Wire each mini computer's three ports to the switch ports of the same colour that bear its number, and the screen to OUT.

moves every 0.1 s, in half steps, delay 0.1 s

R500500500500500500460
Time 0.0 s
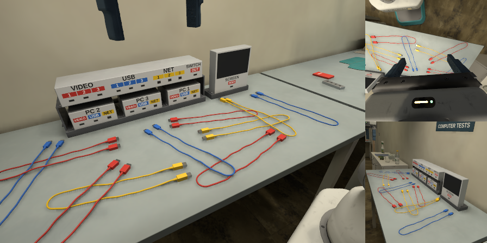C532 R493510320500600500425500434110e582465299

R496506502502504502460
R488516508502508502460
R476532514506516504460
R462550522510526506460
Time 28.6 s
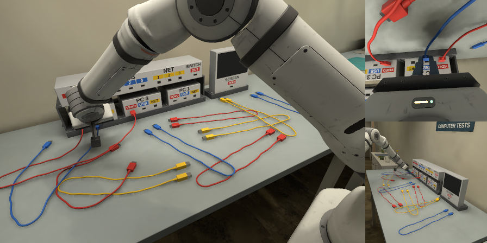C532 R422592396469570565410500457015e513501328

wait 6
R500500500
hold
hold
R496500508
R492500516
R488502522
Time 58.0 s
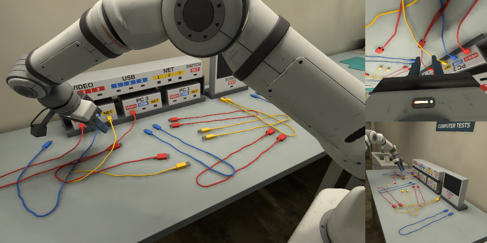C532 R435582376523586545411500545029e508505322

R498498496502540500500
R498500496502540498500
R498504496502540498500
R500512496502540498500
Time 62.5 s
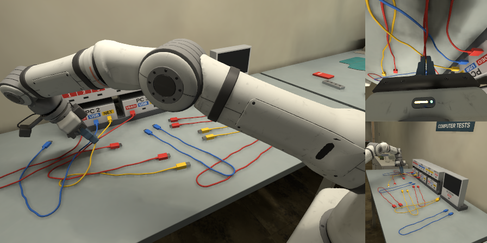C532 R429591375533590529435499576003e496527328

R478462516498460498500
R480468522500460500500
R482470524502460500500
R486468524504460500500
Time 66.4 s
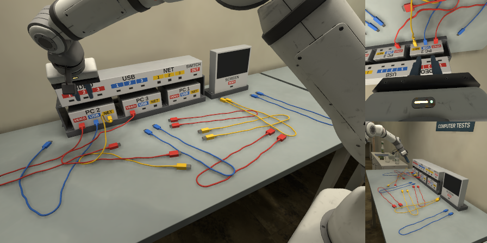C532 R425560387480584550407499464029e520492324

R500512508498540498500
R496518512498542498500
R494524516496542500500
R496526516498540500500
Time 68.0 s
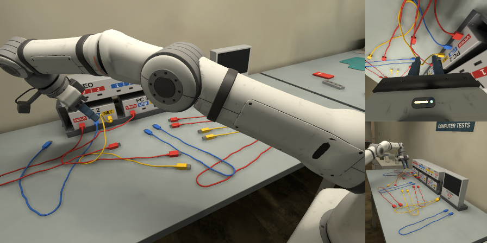C532 R429577384532588534428499570030e497529331

R520538470498540502500
R522544474498536502500
R516544482498524502500
R510540492498512500500
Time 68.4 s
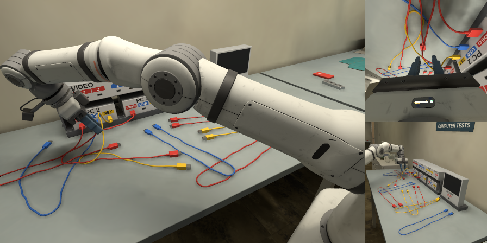C532 R433585378539589524449499586030e496529331

R506524498
R504512502500502500500
hold
R500500500
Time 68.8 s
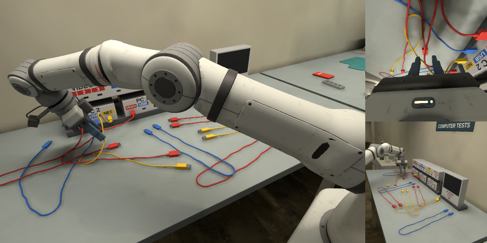C532 R434589377540589522452500588030e497529331

hold
hold
hold
R508508502500500500497
R514518506
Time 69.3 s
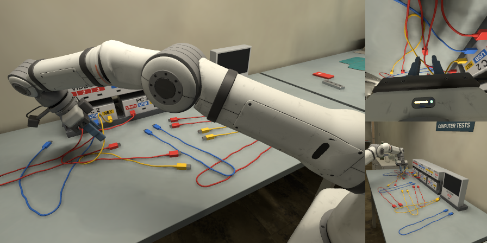C532 R434589377540589522452500588030e497529331

R522530510
R524536510
R520538508
R510534504
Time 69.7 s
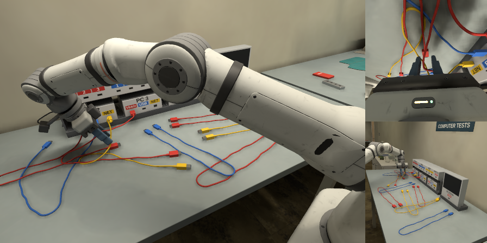C532 R438596379540589522452500588027e499525332

R504528502
R502522500
R500512500
hold
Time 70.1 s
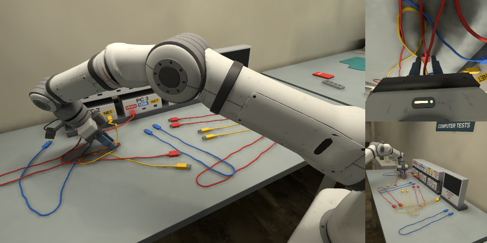C532 R439601380540589522452500588027e499526333

R500502500
hold
R500502500500500500473
hold
hold
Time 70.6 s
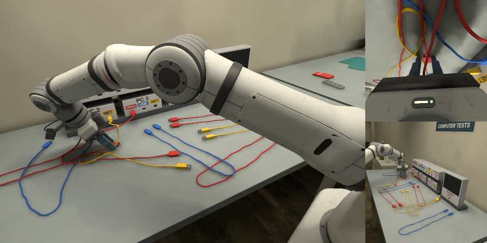C532 R439601379540589522452500588027e499526333

R500500500
hold
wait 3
R500484500
R500468500500498500500
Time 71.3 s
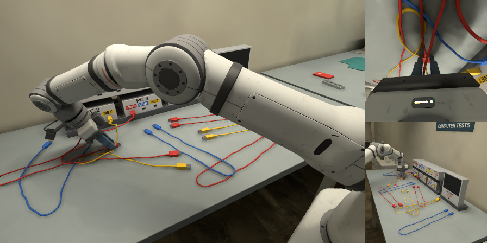C532 R439601379540589522452500588018e499526333

R498448500500488500500
R494440500500478500500
R492446500502468498500
R492458500502464498500
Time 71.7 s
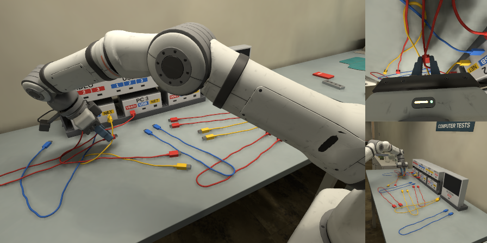C532 R438591380537589526443500582018e500522331

R492468500502462498500
R492470500500462500500
R490474500502462500500
R490476500502462500500
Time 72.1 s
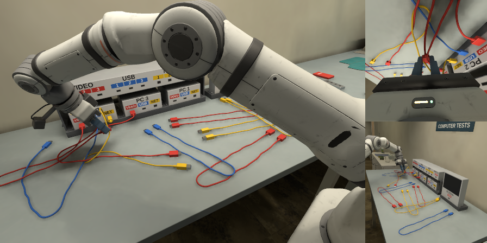C532 R436585380530589535424500565018e503514328

R490476500502462498500
R492476500500462498500
R492476500500462500500
R492476500502462500500
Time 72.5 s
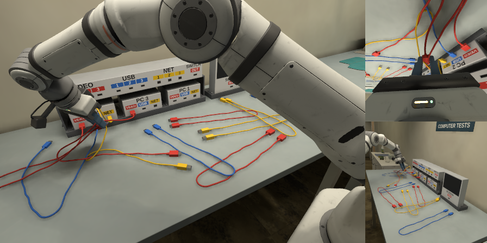C532 R434580380520588543409500542018e507507325

R492474500502462500500
R490476500502462500500
R490474502502462500500
R490474500502462500500
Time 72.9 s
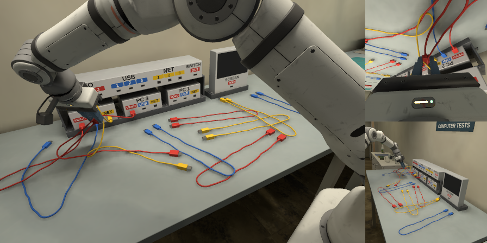C532 R432576380508587548401500517018e512500323

R492476500502462500500
R492476500500462500500
R492474502500462502500
R490476502502462502500
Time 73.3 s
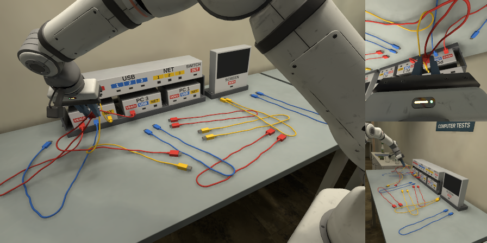C532 R431571380495587549401500490018e517495321

R488476506502462502500
R484480512502462500500
R478488528500468500500
R472500544500478500500
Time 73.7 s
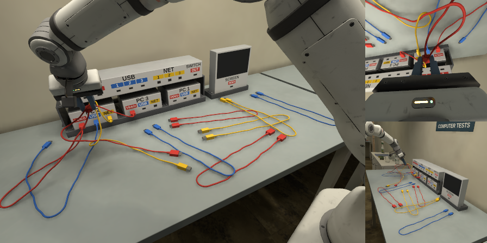C532 R428567382482586547407500464018e522490322

R470510552500488500500
R472512552
R478506544
R484502534
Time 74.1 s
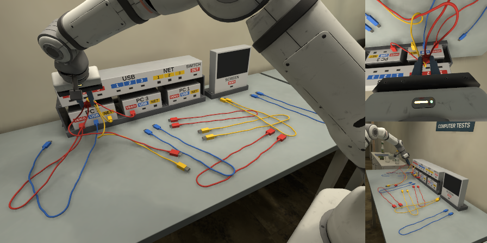C532 R423568392478587545410500457018e518496327

R492500520
R496500510
hold
hold
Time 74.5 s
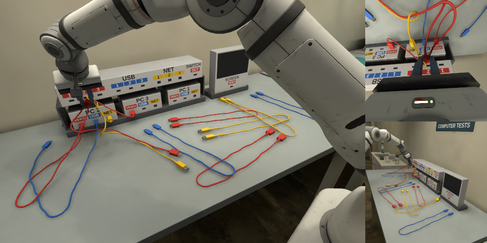C532 R421569396478586545410500457018e516499330

hold
hold
hold
hold
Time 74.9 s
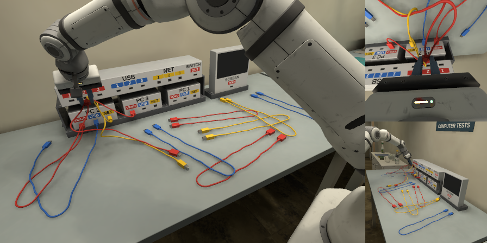C532 R421569396478586545410500457018e516499330

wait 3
R506492486
R512486468
R514488442496500498500
R512502422492500496500
R500522408486500494500
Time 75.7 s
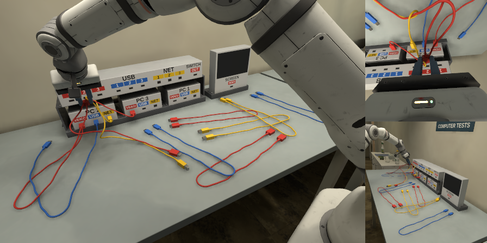C532 R423567390478587545410499457018e518496327

R492536400484500492500
R485544396482500490500
R485546396482500490500
R485546396480500490500
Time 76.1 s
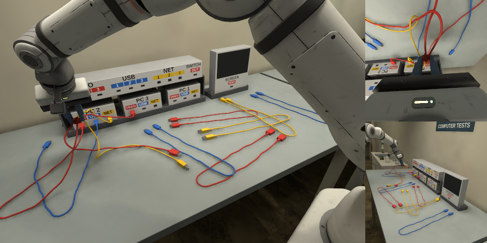C532 R421573371483592536409500458018e516495321

R486548400480500490500
R486552406482500492500
R484550408484498494500
R486546418486498498500
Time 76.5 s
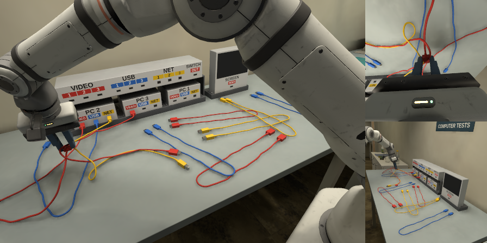C532 R419584355491596525409502459018e510500317

R496550470
R500548500
R500534498
R500516500
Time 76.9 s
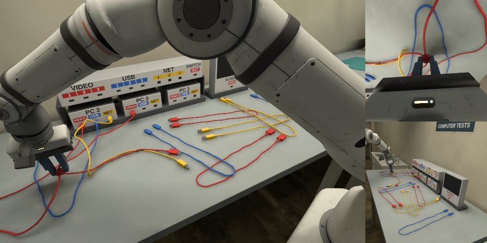C532 R417594344492598519409500458018e507504314

R502506502500500500510
R500502502500500500509
hold
hold
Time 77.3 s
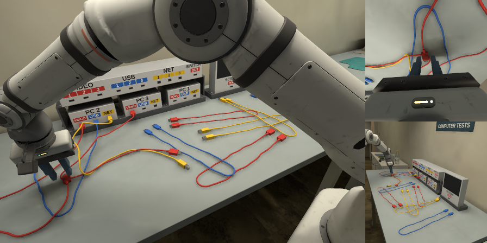C532 R417596344491598519409500458028e506504314

R502496500
R502484498502500502500
R502472498508500504500
R504470496518500508500
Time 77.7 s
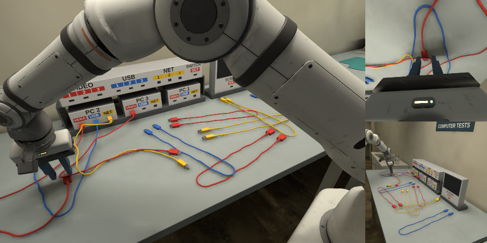C532 R417595344491598520409500458027e507504314

R506474492528500514500
R506482490532498516500
R506486490532498516500
R504492494524498512500
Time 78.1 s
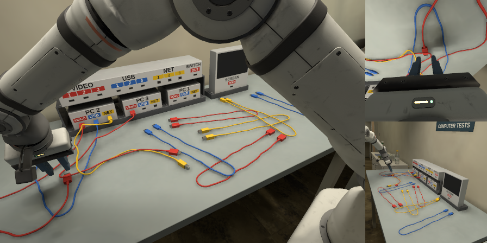C532 R418590343483592536409500458027e511498309

R502494494516500508500
R500496498508500504500
R500500498506500502500
hold
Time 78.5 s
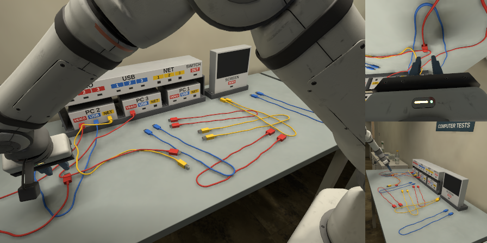C532 R418589342478585547410500457027e513495305

hold
hold
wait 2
R500510506500498502500
R498520512500496502500
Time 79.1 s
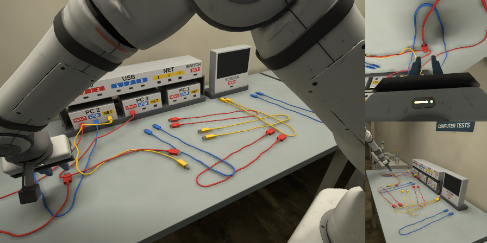C532 R418589342477585548410500457027e513495305

R496534518500494500500
R494540518500492500500
R496540514
R500534508500496500500
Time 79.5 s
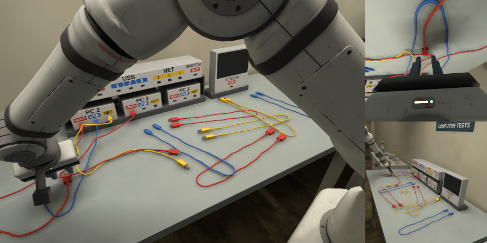C532 R418596345475585547412500453027e511497307

R500528502
R500522500
R500512500
hold
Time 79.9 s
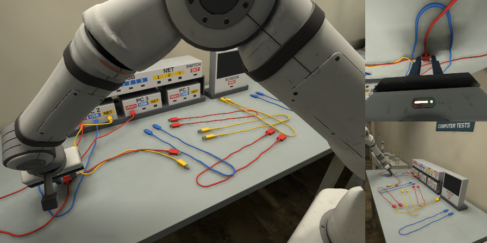C532 R417601346474584547412500452027e509500308

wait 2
R500504500498500500490
R500504500498500500490
R500504500498500500490
R500502500500500500490
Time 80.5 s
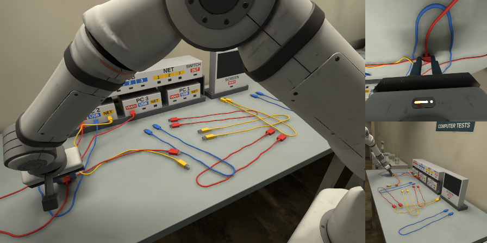C532 R418601346474585547412499452019e509500308

R500502500500500500490
R500502500500500498490
hold
hold
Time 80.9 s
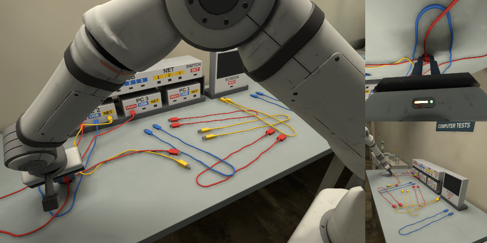C532 R418601346474585547412500452018e509500308

hold
hold
R500486500
R500470502
R502446514
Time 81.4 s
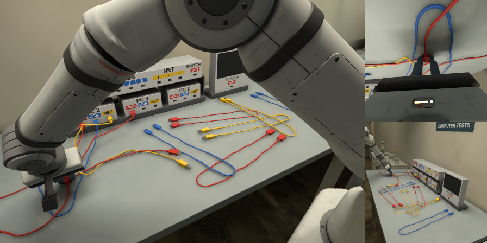C532 R418601346475585547412500452018e509500308

R508434526500502502500
R514430546
R518432560500504500500
R520434574
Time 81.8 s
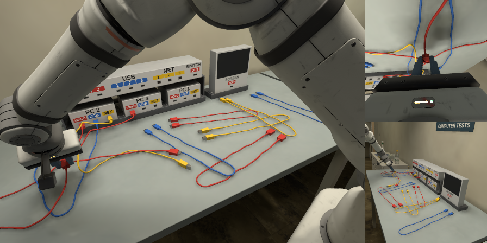C532 R419589350474585547412499453018e514494310

R522434580502504500500
R524434582
R524436580502504500500
R518444582502504500500
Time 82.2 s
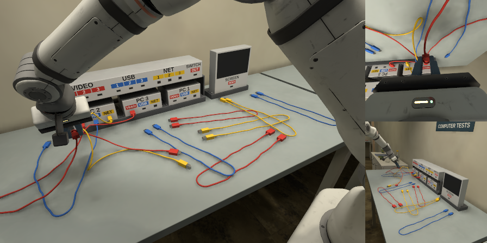C532 R424576366475584548411499455018e520490315

R510454582
R498476578500502500500
R486492572500502500500
R478506564
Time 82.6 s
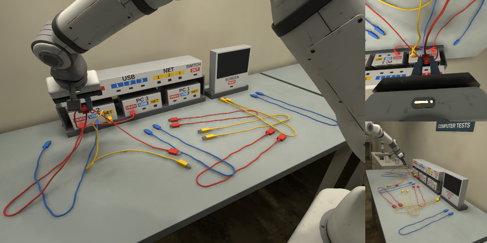C532 R426567382476584548410499456018e523490322

R476510554
R478508544
R482504532
R490500520
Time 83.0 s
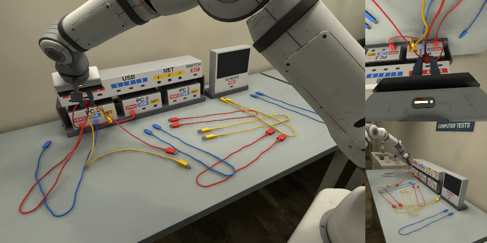C532 R422568393477584548410500457018e518496328

hold
R500498502
hold
hold
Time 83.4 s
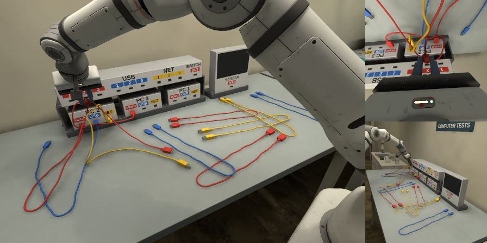C532 R420568396476584549410500457018e516498329

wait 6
R500500500496500498500
R500500500492500496500
R500502500484500492500
R500502500478500490500
R500504500474500488500
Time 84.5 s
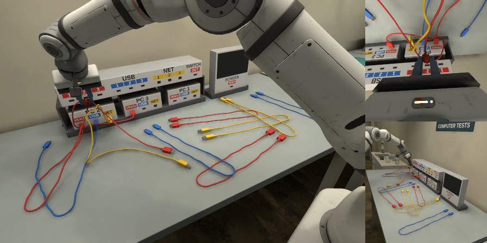C532 R420568396479587544410500457018e515500331

R500502500474500488500
R502502500480500490500
R502500498488500494500
R502500498494500496500
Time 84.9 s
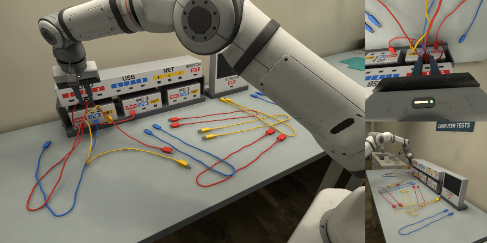C532 R420569396486595528410499457018e511508336

hold
hold
hold
R500498500
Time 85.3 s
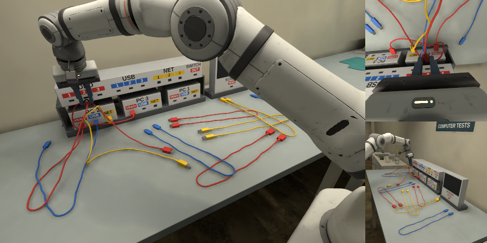C532 R421569396487596526410499457018e510510337

hold
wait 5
R496500510502500502500
R490500518504500502500
R488500524
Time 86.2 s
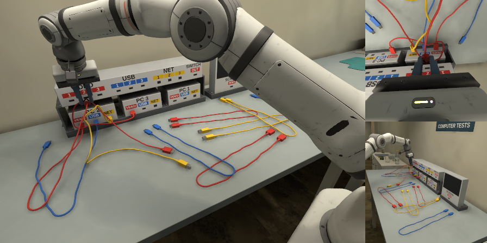C532 R420569397487595526410499457018e510510337

R488500522504500502500
R492500520
R492500518504500502500
R492500520504500502500
